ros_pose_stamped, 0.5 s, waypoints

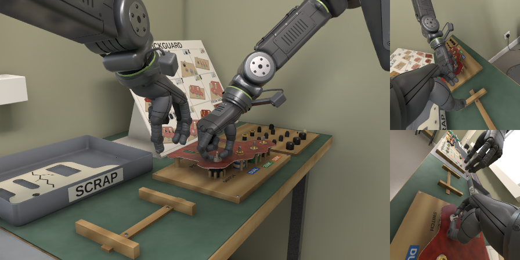R 435 39 30, 0 6 -100, 4 100 6, 6, tips 14 26 90, 15 53 90, 6 36 58, -8 34 52, -18 33 47. L 383 178 108, 0 0 -100, -38 92 0, 40, tips 13 -13 104, 20 -66 105, 6 -65 105, -8 -34 56, -18 -33 50. Base. Camera -68 461 273, 78 -57 -26, -59 -81 1
right_pose: {position: {x: 0.4354, y: 0.0394, z: 0.0299}, orientation: {x: 0.021, y: 0.999, z: 0.029, w: 0.001}}
right_gripper: {position: 0.0059}
right_thumb: {thumb_x: 0.0141, thumb_y: 0.0260, thumb_z: 0.0898}
right_index: {index_x: 0.0149, index_y: 0.0526, index_z: 0.0905}
right_middle: {middle_x: 0.0056, middle_y: 0.0365, middle_z: 0.0581}
right_ring: {ring_x: -0.0080, ring_y: 0.0339, ring_z: 0.0518}
right_little: {little_x: -0.0175, little_y: 0.0328, little_z: 0.0470}
left_pose: {position: {x: 0.3829, y: 0.1782, z: 0.1081}, orientation: {x: 0.194, y: -0.981, z: 0.000, w: 0.002}}
left_gripper: {position: 0.0398}
left_thumb: {thumb_x: 0.0128, thumb_y: -0.0131, thumb_z: 0.1043}
left_index: {index_x: 0.0196, index_y: -0.0657, index_z: 0.1052}
left_middle: {middle_x: 0.0055, middle_y: -0.0653, middle_z: 0.1049}
left_ring: {ring_x: -0.0079, ring_y: -0.0339, ring_z: 0.0556}
left_little: {little_x: -0.0177, little_y: -0.0326, little_z: 0.0500}
base: {forward: 0.0000, left: 0.0000, turn_left: 0.000}

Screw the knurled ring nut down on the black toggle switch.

right_pose: {position: {x: 0.4319, y: 0.0413, z: 0.0312}, orientation: {x: -0.244, y: 0.969, z: 0.035, w: -0.008}}
right_gripper: {position: 0.0109}
right_thumb: {thumb_x: 0.0138, thumb_y: 0.0223, thumb_z: 0.0899}
right_index: {index_x: 0.0149, index_y: 0.0550, index_z: 0.0902}
right_middle: {middle_x: 0.0056, middle_y: 0.0365, middle_z: 0.0598}
right_ring: {ring_x: -0.0080, ring_y: 0.0346, ring_z: 0.0524}
right_little: {little_x: -0.0172, little_y: 0.0328, little_z: 0.0480}
left_pose: {position: {x: 0.3835, y: 0.1776, z: 0.1080}, orientation: {x: 0.194, y: -0.981, z: 0.000, w: 0.002}}
left_gripper: {position: 0.0394}
left_thumb: {thumb_x: 0.0130, thumb_y: -0.0128, thumb_z: 0.1043}
left_index: {index_x: 0.0196, index_y: -0.0651, index_z: 0.1052}
left_middle: {middle_x: 0.0050, middle_y: -0.0661, middle_z: 0.1049}
left_ring: {ring_x: -0.0087, ring_y: -0.0339, ring_z: 0.0558}
left_little: {little_x: -0.0175, little_y: -0.0326, little_z: 0.0501}
base: {forward: 0.0000, left: -0.0001, turn_left: 0.000}
